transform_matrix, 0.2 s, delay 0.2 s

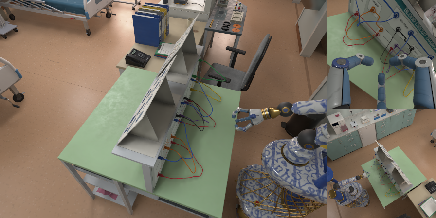R 474 89 298, 81 17 -56, 29 -95 12, 40, tips 0 -28 133, 24 14 132, -24 15 132. Base. Camera 578 868 1185, 25 -61 -75, -93 -37 0
matrix: 0.516 0.288 0.807 0.474 0.261 -0.950 0.172 0.089 0.816 0.122 -0.565 0.298; gripper: 0.040; thumb: 0.000 -0.028 0.133; index: 0.024 0.014 0.132; middle: -0.024 0.015 0.132
base: 0.000 0.000 0.000

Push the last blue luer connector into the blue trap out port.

done
